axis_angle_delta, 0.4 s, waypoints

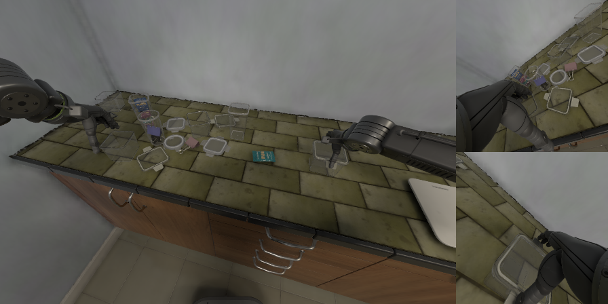R 543 -348 76, 9 -3 -100, 95 -31 9, 81, tips 13 -29 91, 18 108 92, 3 108 93, -11 108 90, -25 103 72. L 485 327 194, 0 0 -100, -100 0 0, 81, tips 13 10 103, 18 -89 104, 3 -90 105, -11 -90 102, -24 -88 86. Base. Head 0 45. Camera 135 0 485, 71 0 -71, 0 -100 0

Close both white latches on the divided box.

right position: 0.1 0.0 -0.3; rotation: -0.04 -0.30 0.95 0.3; thumb: 0.0 0.0 0.1; index: -0.1 0.0 0.0; middle: 0.0 0.0 0.0; ring: 0.0 0.1 0.0; little: 0.0 0.0 0.1
left position: 0.0 0.0 0.0; rotation: 0.29 -0.73 0.61 0.1
base: 0.0 0.0 0.0
